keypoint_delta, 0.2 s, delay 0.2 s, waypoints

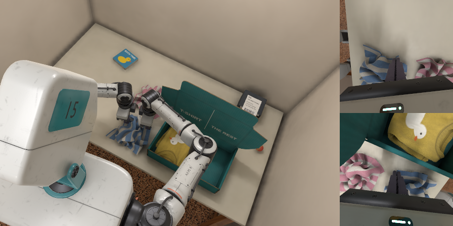R 22 1165 545, 0 100 0, -24 0 -97, 3. L -84 1165 572, 0 100 0, 18 0 98, 3. Base. Camera 1179, 9 88 47, 99 -11 0

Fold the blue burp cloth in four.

R499440489505500506499500498 L480440508503500508497500500 B500500500
